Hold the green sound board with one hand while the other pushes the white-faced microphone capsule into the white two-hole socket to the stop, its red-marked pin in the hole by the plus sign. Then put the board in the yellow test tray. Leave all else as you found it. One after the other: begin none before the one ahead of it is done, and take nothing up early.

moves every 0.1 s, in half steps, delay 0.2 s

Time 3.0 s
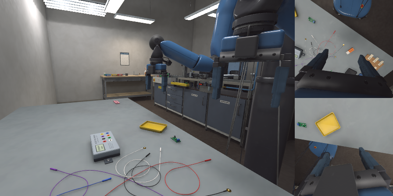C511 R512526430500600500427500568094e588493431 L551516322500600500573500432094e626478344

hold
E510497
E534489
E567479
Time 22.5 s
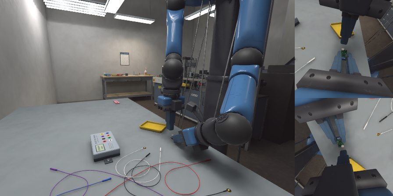C511 R524560378500600501409500458000e538488456 L529564372463551577590500544019e591492382

R500514498
R500508500
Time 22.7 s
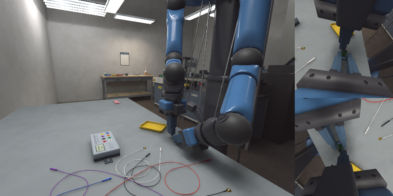C511 R525562377500600501409500458000e538487454 L529564372463552577590500544019e591492382

R500506500
R500508500500502500500
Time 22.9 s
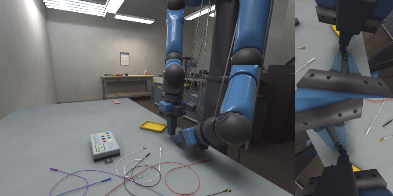C511 R525563377500600501409500458000e538487454 L529564372463552577590500544019e591492382

hold
hold
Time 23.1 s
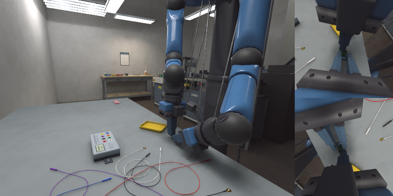C511 R525563377500600500409500458000e538487454 L529564372463552577590500544019e591492382

R500500500
R500492500
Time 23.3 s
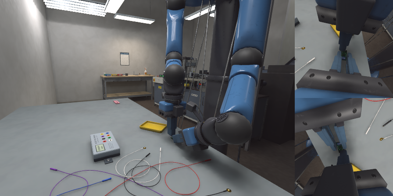C511 R525563377500600500409500458000e538487454 L529564372463552577590500544019e591492382

R498478504
R495466511
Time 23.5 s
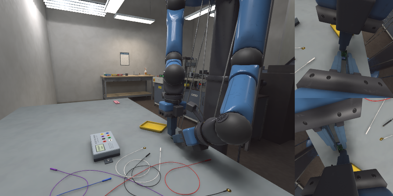C511 R525562377500600500409500458000e538487454 L529564372463552577590500544019e591492382

R489460527
R482458540
